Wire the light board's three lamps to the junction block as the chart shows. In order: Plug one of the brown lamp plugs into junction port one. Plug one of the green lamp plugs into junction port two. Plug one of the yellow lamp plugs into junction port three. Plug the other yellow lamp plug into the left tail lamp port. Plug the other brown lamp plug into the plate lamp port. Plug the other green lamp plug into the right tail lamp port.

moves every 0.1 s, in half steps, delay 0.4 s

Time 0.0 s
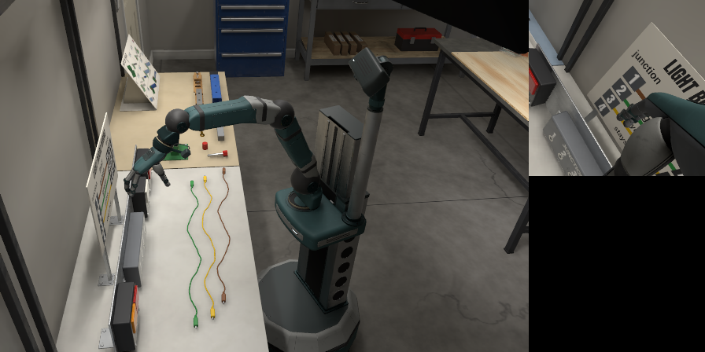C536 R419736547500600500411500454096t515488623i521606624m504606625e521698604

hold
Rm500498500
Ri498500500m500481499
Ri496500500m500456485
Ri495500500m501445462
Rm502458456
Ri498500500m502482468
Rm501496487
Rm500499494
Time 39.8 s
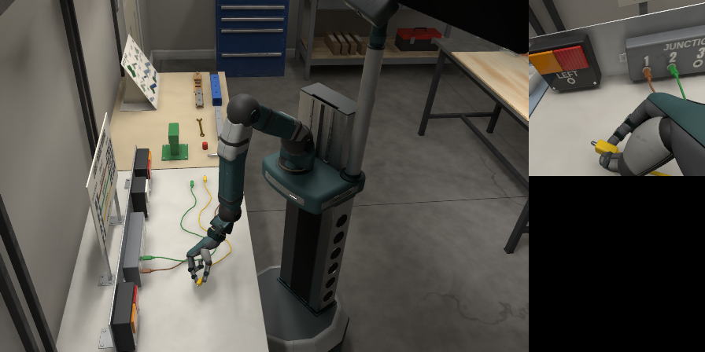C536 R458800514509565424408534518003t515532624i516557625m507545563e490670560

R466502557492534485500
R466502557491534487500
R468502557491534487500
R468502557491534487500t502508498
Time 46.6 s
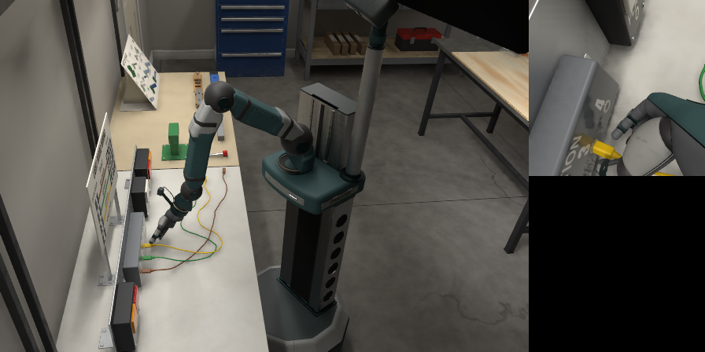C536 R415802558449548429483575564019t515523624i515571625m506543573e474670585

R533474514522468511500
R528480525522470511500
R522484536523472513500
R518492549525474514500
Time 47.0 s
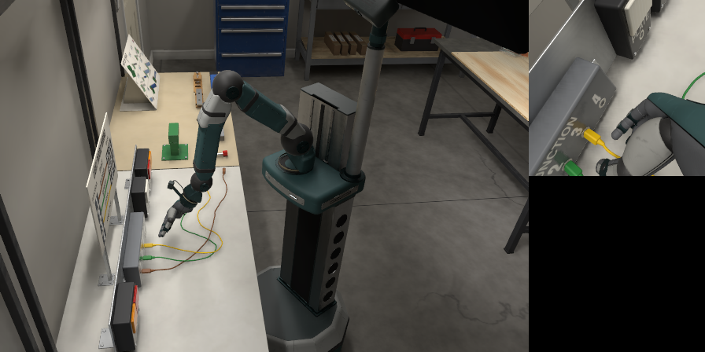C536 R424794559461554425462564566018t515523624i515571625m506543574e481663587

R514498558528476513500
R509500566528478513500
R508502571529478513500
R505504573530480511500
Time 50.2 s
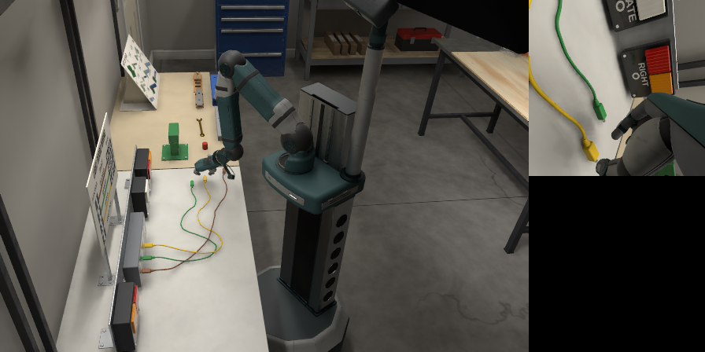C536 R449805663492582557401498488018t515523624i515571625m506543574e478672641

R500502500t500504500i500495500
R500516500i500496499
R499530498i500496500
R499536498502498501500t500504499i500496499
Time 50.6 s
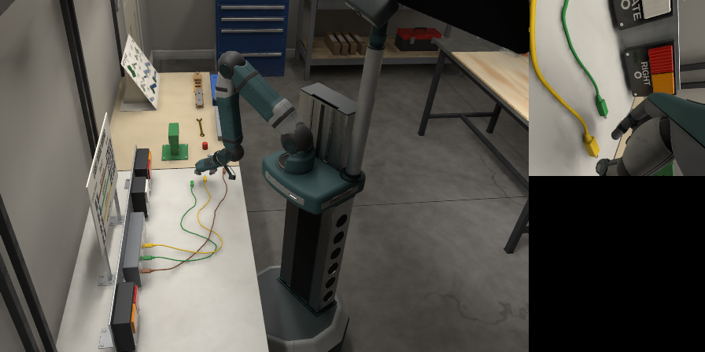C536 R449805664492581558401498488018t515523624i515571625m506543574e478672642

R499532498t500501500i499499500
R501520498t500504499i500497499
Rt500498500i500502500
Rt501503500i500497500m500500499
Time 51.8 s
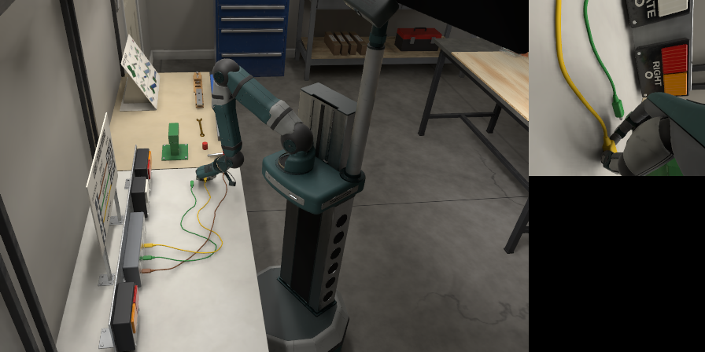C536 R449813663491581558401498487002t515535623i516559624m506543570e473681644

R498478501t501508497i501493497m500500497
R497454497501498498500t501506498i501494498
R491436481501492498500t500505499i500496499m500501498
R483432459501486496500t500504499
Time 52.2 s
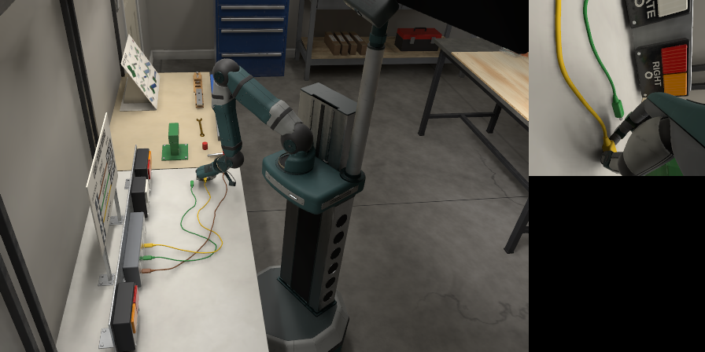C536 R449813663491581558401498487003t515534623i516560624m506543566e474680644

R472454433501478496500
R466478412501472496500t501505499i501494499m500501499
R463490401501468496500t501507498i501492498
R464494397501468496500t501509498i502491497
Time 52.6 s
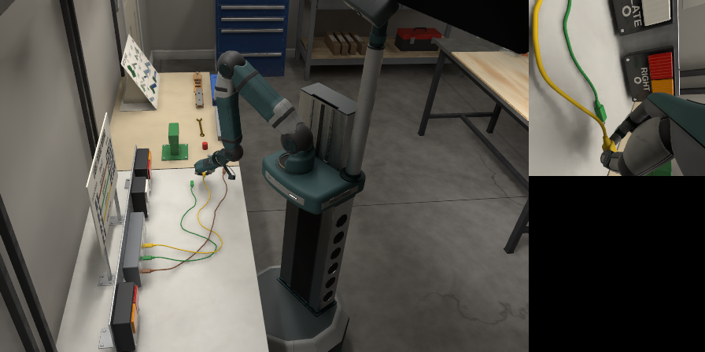C536 R446801659489581558402500482002t515534623i516560624m506544564e480668637

R471494395501468498500t501511497i502489496
R476494392501468498500t501513496i502488495
R481494390501468498500t502515495i502486495
R486494387501468498500i502487495
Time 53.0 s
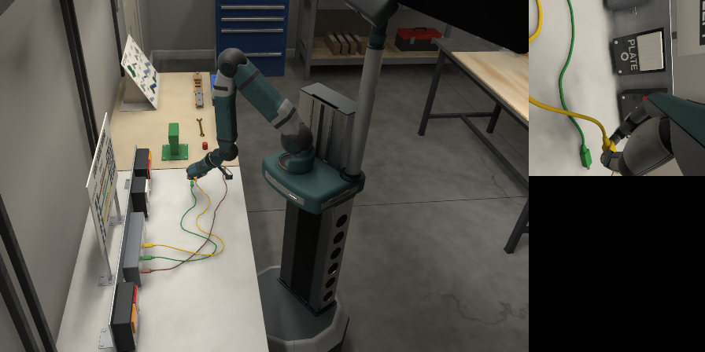C536 R439797640479580555408503461002t515534623i516559625m507545563e479663624

R494494388501468498500t502516495i502486495
R499496387501468496500
R507498389501468496500
R511496388501468498500
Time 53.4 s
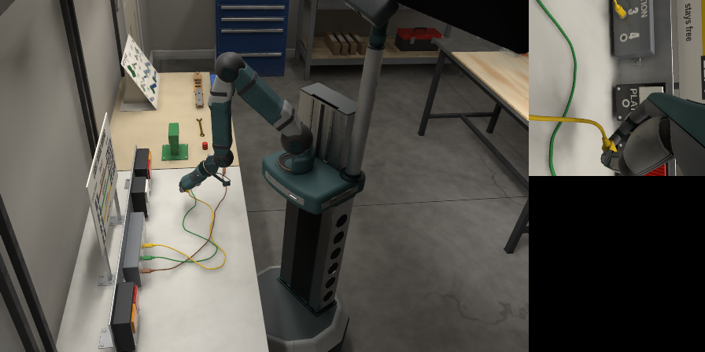C536 R434796618468580550420505441002t515535623i516558624m507545563e479662611

R519496389501468498500
R525498389501468498500
R531500390501468498500
R534500393502468499500
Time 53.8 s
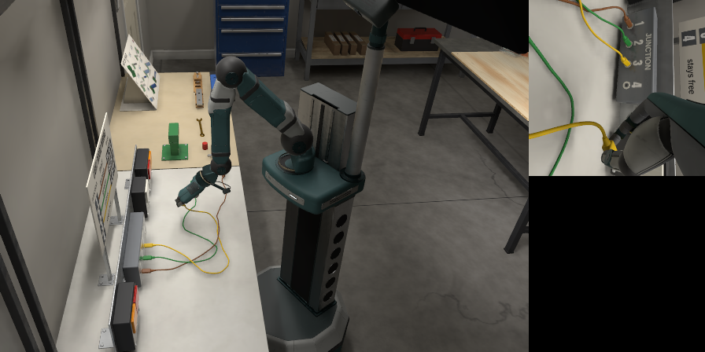C536 R434795595459580543436508424001t514536623i516559625m507545563e481660598

R538500395502466499500
R539502393502468499500
R529502392501470498500
R519504389502472499500
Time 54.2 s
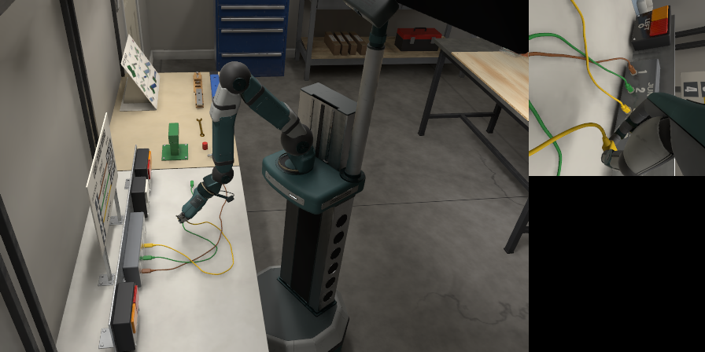C536 R439794573451580534455510411001t514536623i516559625m507545563e485659586

R511504388502472499500
R507506389502474499500
R505506389502478499500
R505506389502478499500
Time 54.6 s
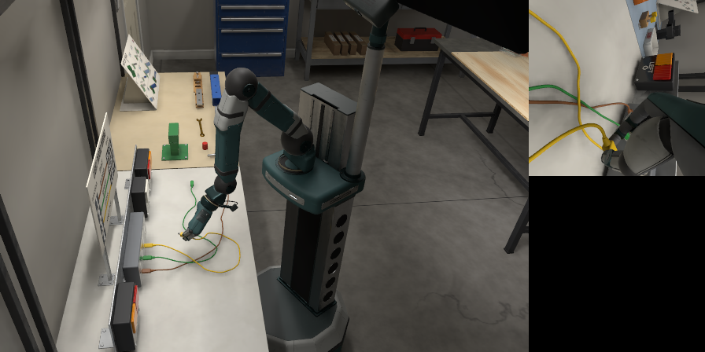C536 R444795551445580524476512404001t514536623i516559625m507545563e490660576

R502506390502480499500
R502506390502482499500
R502506390502482501500
R504508390502482501500
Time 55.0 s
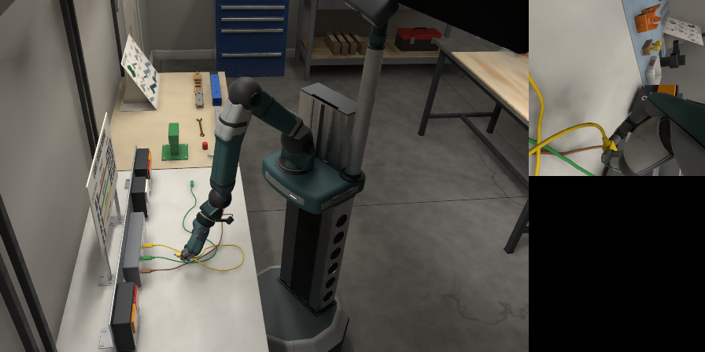C536 R444796528442580516494515401001t514536623i516559625m507545563e493663566

R504508390502484501500
R502508392502484501500
R499508393502486501500
R492510397502488499500
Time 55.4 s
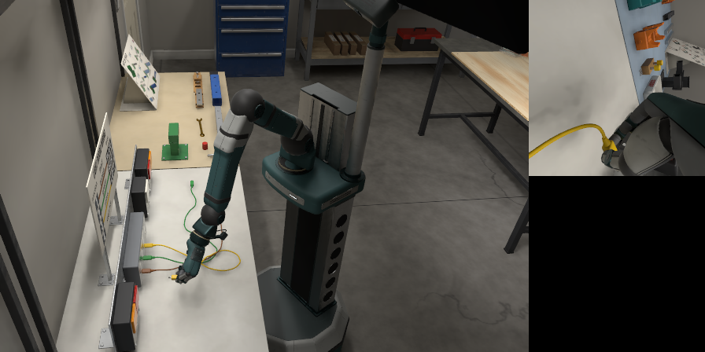C536 R443797505440580510507517402001t514536623i516559625m507545563e495669557

R468516413502494499500
R444522435502500501500
R442522464
R455516484500504500500
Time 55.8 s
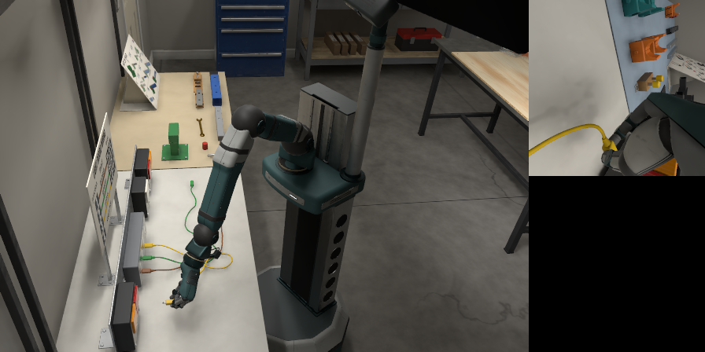C536 R442800483440580506517520403001t514536623i516559625m507545563e495678548

R475506494
Rt503512496i502487495
Rt503510497i502489496
R499500502t502505499i501494499
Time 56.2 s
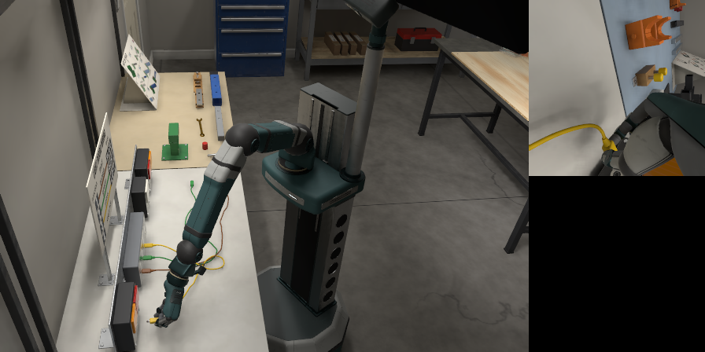C536 R431804474440580508516522404001t514536623i516559625m507545563e491689545

hold
Ri501494498
Rt502508498i501492498
hold
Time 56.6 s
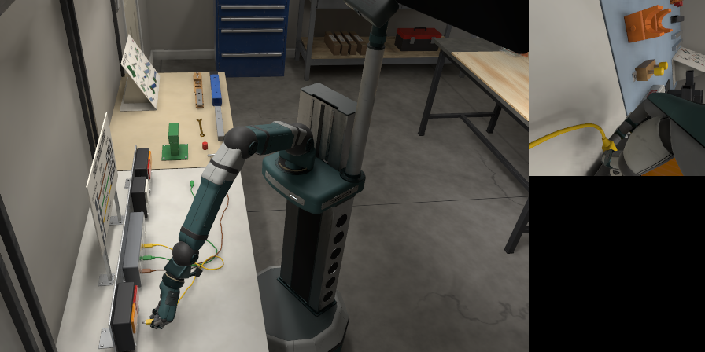C536 R430804473440580508515521404002t514535624i516559625m507545563e490690545

hold
R496500499501502498500
R490498499502506494500
R486498498503508490500
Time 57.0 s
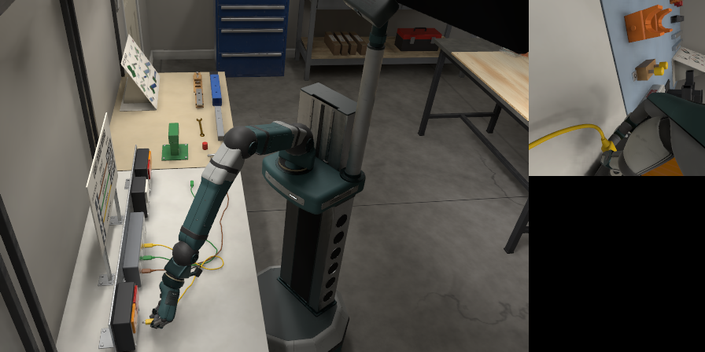C536 R430804474440580508515521404003t515534624i516559625m507545563e490690545

R484498497503508490500
R484500497502508492500
R486500498
R486500498502502499500
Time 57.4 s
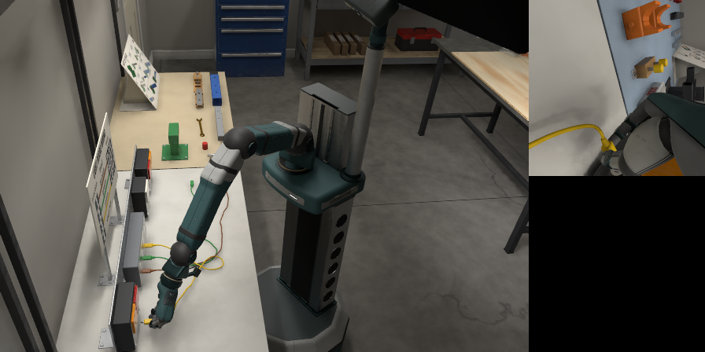C536 R428804473443582511513522403003t515534624i516559625m507545563e489691545

R486500498
R488498498t501509497i501492497
Rt500511497i501490497
Rt500513496i502488496
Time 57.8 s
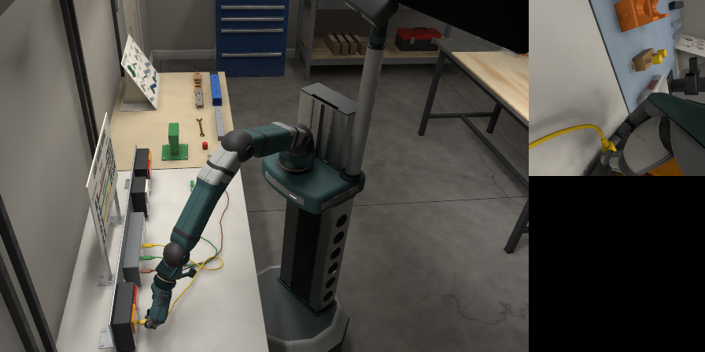C536 R425804473447583515510524403002t515534624i516559625m507545563e488693544

Rt500514495i502487495
Rt500516495i503485494
Rt500517494i502484493
R502500501i502483494
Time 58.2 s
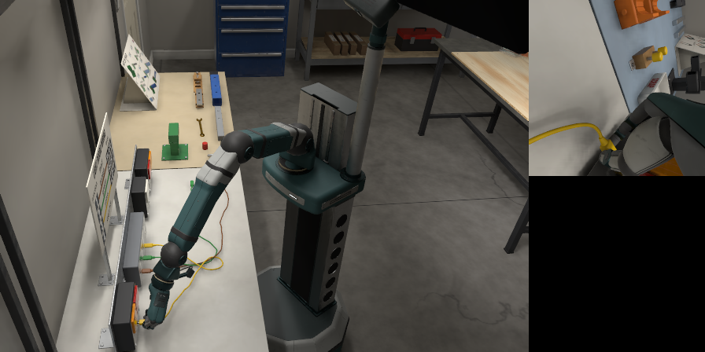C536 R424804473447583515510524403002t516535624i516559625m507545563e488694544

R516500503500498500500
R524500505i503484494
R518498503500498500500t501511497i502489496
Rt500507498i501493497
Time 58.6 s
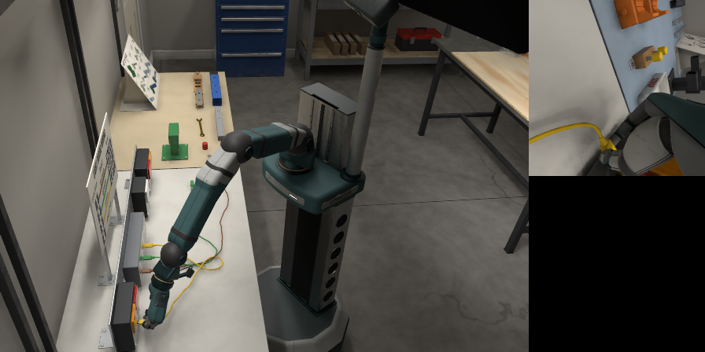C536 R424804473447583515510524403002t515535624i516558625m507545563e488694544

Rt501507498
hold
hold
hold
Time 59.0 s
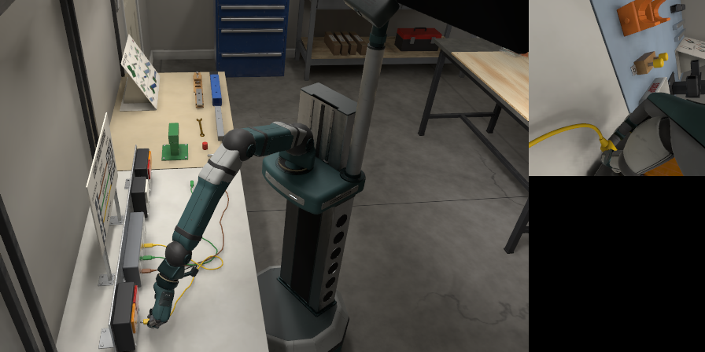C536 R428804473447583514511524404002t515534624i516559625m507545563e489692544

R498500499501502496500
R494500498502506494500
R492500498502508492500
R492500498502508492500
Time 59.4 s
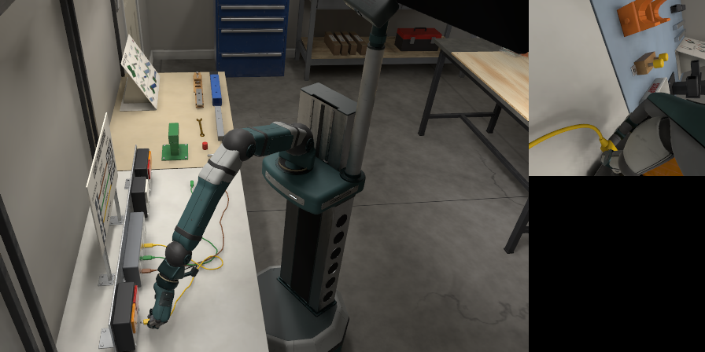C536 R428804473447583514511524404002t515535624i516559625m507545563e489692544

R494498498502508492500
R494498498502508494500
hold
R498500499501502498500
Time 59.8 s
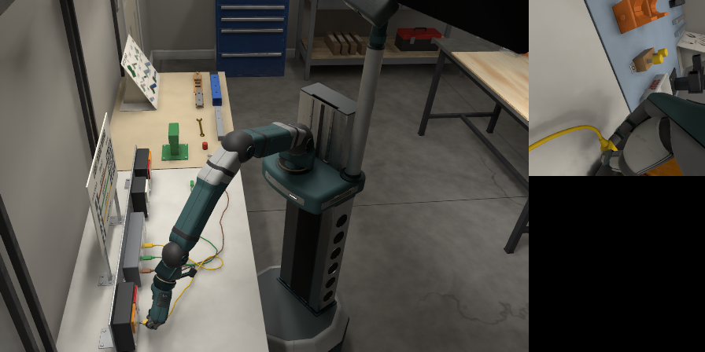C536 R427804473452586518508525403003t515534624i516559625m507545563e488694544

hold
hold
hold
hold
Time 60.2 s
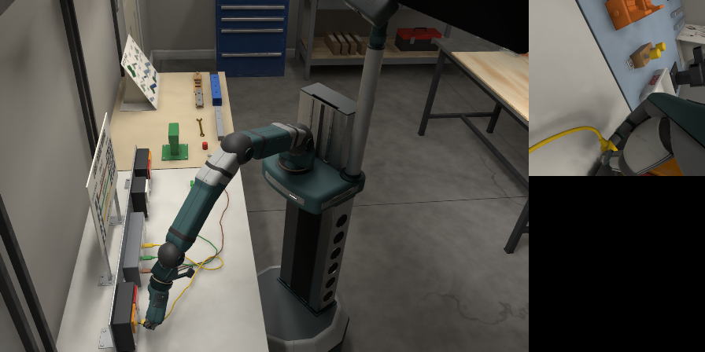C536 R426804473455587521505526403003t515534624i516559625m507545563e488695544

hold
R498498499498504499500
R496498501496506499500
R492500500
R490500499501502498500
R490500499
R488498498t500509497i501492498
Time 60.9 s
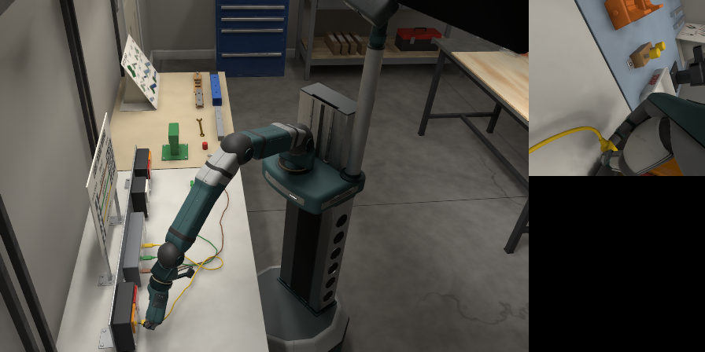C536 R426804473456587521503525403003t515534624i516559625m507545563e487695544

Rt500511496i502490497
Rt500513496i502489497
Rt500515495i502487495
Rt500517494i502485494
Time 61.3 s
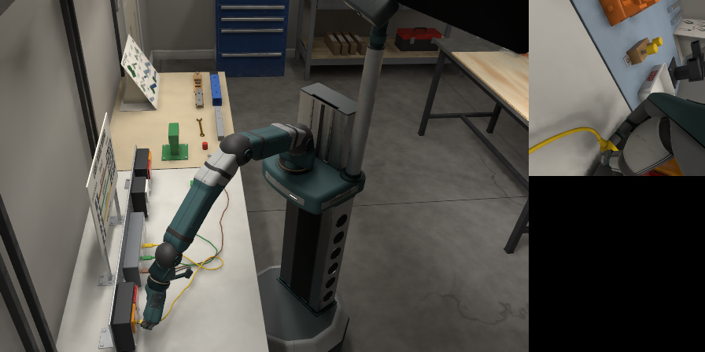C536 R424804473457588522502525403003t515534624i516558625m507545563e487696544

Rt500518494i502484494
Rt501522492i503481492
R494500498498504499500t503529488i505474488
R492500498496506499500t503530487i505473487
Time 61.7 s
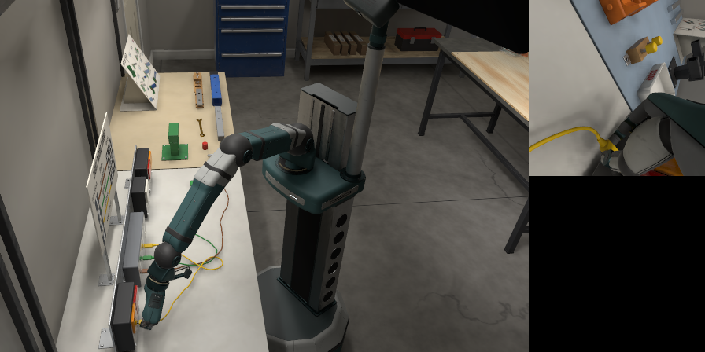C536 R424804473457588522502525403002t515534624i516558625m507545563e487697544

R485500500498504499500
R479498500i505473486
R475500501502500501500
R470500501
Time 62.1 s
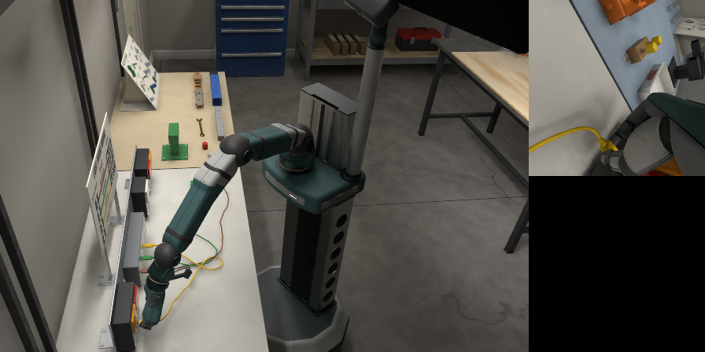C536 R424804472458588522501524403001t515535624i516558625m507545563e486697544

R477502501
hold
R480502504
hold
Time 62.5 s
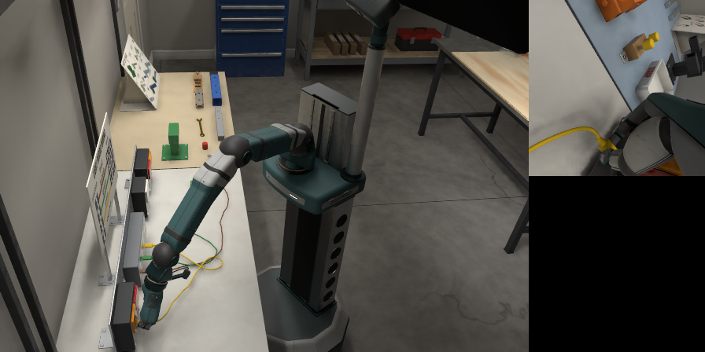C536 R422804472459588523500525403001t516535624i517557625m507545563e486699544

hold
R486500504498504499500
R493500504496504499500
R499502502496504501500
R504500501496504501500
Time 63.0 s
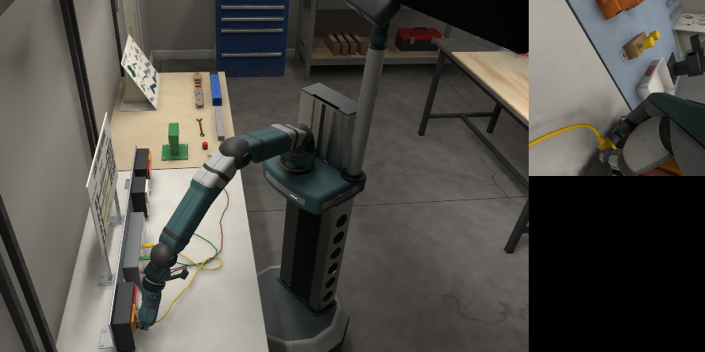C536 R422804472459588523500525403001t517535624i517558625m507545563e485699544

R504500501498502499500t503529486
hold
R502500501
Rt504523491i503478491
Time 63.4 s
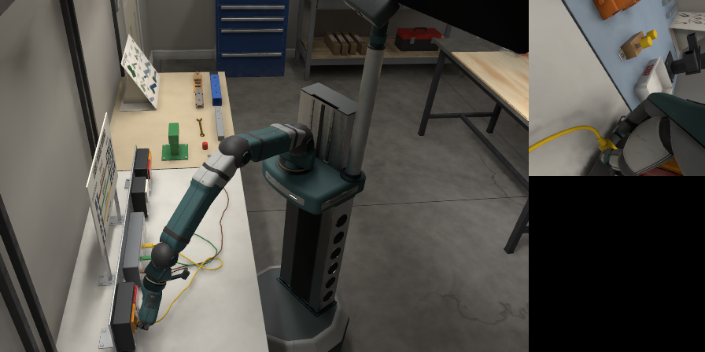C536 R422804472460589522497523403001t515536624i517558625m507545563e486697544

Rt503515495i502486495m500500499
R498500499t503516494i501485494
R496500499t502513496i500487495
R494500498t501505499i501495499m500500501
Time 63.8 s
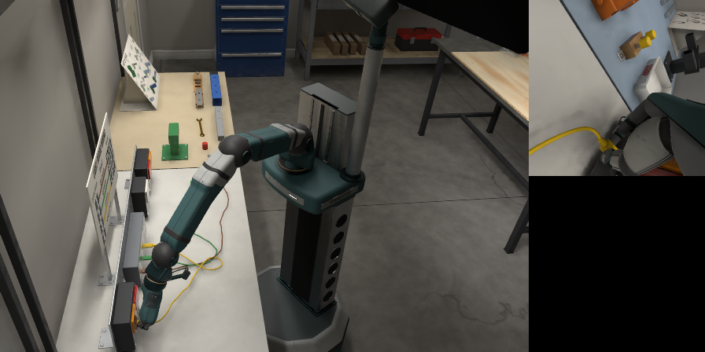C536 R422804472460589522497523403001t515536624i517558625m507545563e486697544

R492500500t500499500i501501500m500500501
Rt500498499i501504500
R498500501t499496499i501505500
Rt499489500i500512500m500499505
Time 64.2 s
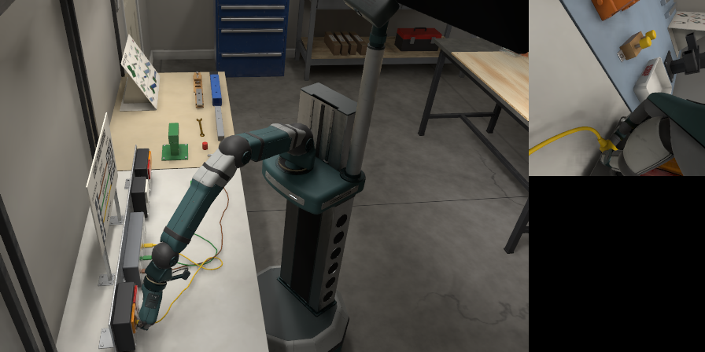C536 R422804472460589522498523403003t515534624i516558625m507545562e486698544

Ri499509500
Rt500494500i498506500m500499510
Rt500498500m500500508
R500498500m499501508
